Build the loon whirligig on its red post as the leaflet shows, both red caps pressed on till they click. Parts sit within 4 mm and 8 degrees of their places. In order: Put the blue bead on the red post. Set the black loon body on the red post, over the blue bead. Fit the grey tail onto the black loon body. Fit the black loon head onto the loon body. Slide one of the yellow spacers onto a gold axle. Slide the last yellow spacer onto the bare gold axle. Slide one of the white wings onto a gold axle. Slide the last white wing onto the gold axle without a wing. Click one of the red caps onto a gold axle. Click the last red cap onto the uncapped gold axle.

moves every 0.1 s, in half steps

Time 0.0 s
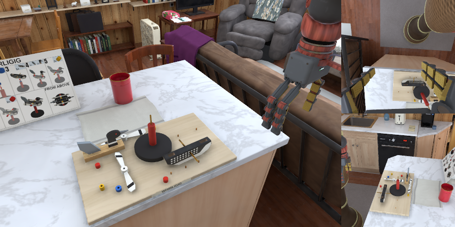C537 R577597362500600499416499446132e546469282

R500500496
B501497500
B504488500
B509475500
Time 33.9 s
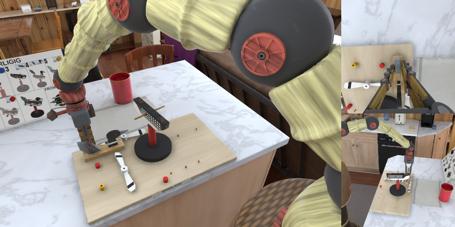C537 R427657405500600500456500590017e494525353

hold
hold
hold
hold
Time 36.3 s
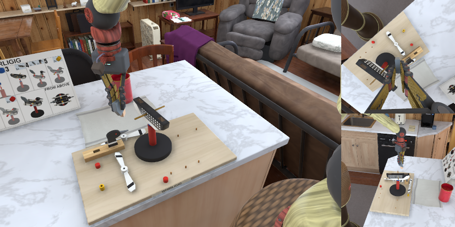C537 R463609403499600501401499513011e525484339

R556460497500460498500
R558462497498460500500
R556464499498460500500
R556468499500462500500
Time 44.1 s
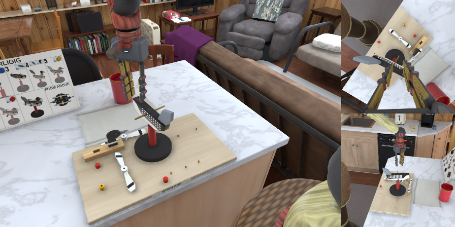C537 R474605409500600499409501542032e531482341

R454552515502540500500
R452556513500538502500
R452564509500538502500
R450568507502538502500
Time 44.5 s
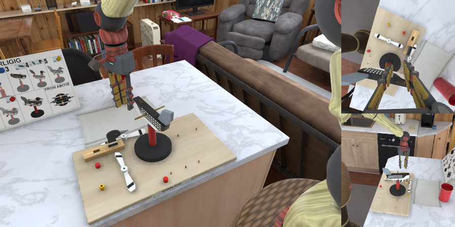C537 R464617412501600499424501565032e522491347

R450572505502538502500
R450570505502538502500
R454564503502534502500
R462554505502528502500
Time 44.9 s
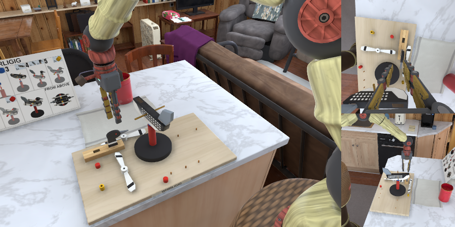C537 R453631414501600500444501583032e512502352

R474538503502520502500
R486526502500514502500
R492514500500508502500
R496510500500506502500
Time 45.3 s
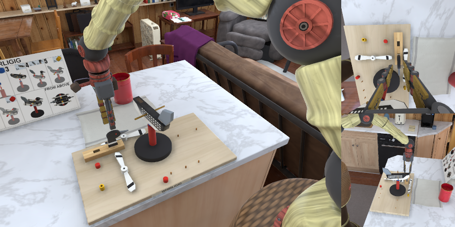C537 R448637415501600500454501589032e509507354

hold
hold
hold
hold
R502522498
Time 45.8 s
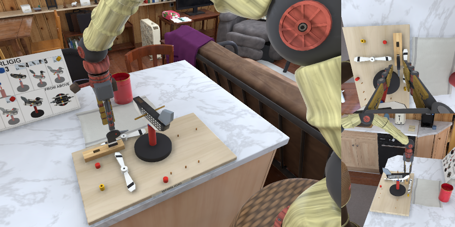C537 R448638415500600500455500590032e508508354

R500544498
R500560498500502500500
R498558502
R502550500
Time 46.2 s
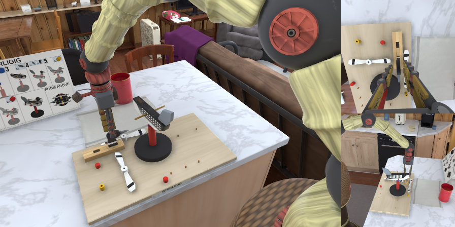C537 R447648415501600500456501590032e505514357

R504538498
R504518498
hold
hold
